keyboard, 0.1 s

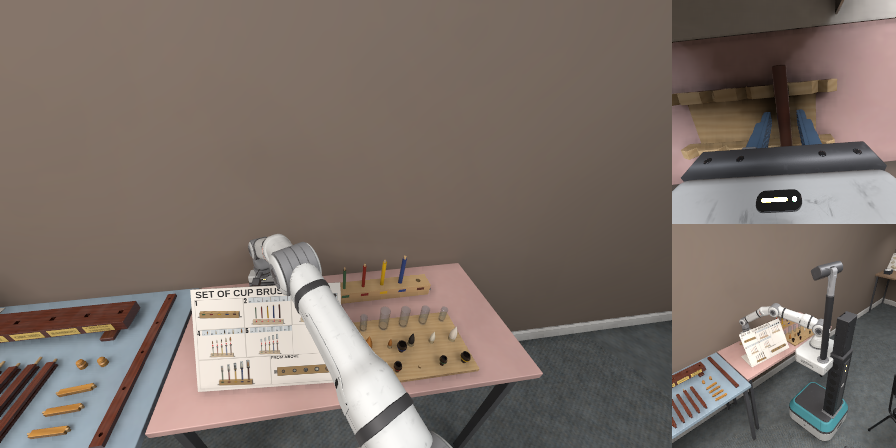R -258 789 658, 1 99 -15, -100 1 -7, 36. Base. Camera 819, 0 56 83, 100 0 0

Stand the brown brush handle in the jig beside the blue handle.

> x35
